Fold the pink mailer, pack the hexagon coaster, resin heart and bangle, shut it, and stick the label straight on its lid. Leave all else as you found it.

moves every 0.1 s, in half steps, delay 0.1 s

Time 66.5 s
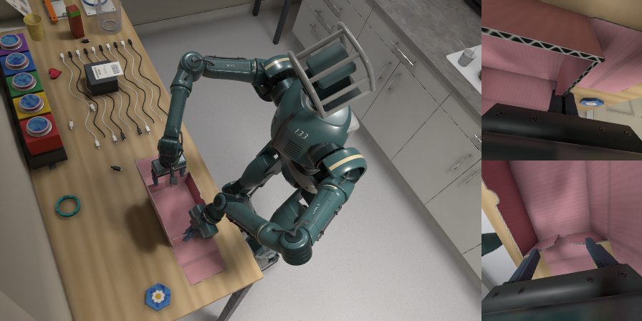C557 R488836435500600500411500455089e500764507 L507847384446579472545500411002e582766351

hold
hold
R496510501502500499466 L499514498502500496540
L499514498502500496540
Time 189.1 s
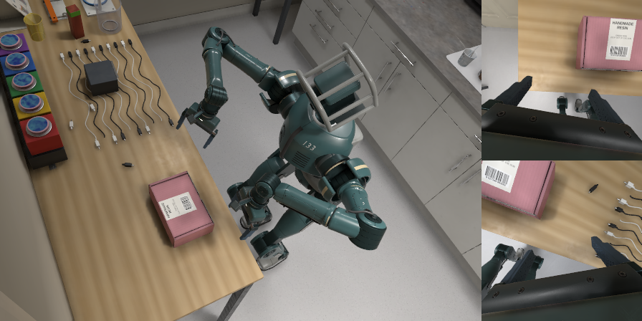C557 R505815469470594484415480548110e521772552 L548814387473595487470505595110e628749358

hold
hold
hold
hold
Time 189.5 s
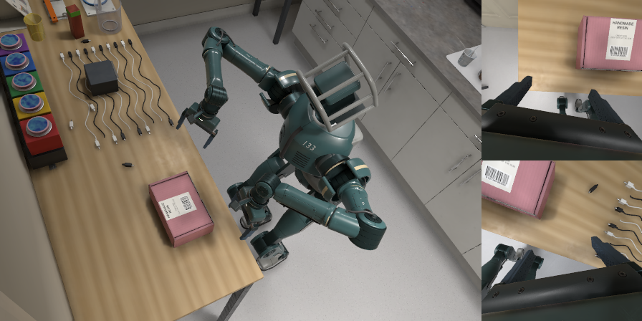C557 R505815469470594484415480548110e521772552 L548814387473595487470505595110e628749358

hold
hold
hold
hold
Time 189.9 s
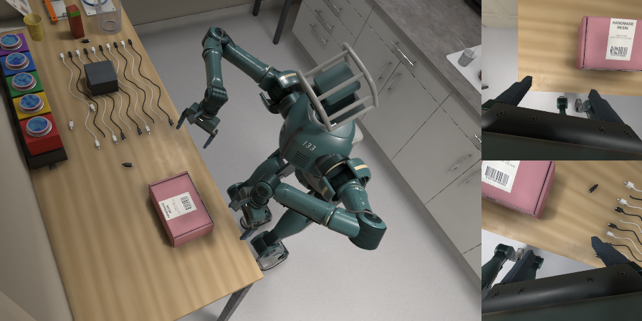C557 R505815469470594484415480548110e521772552 L548814387473595486470505595110e628749358

done
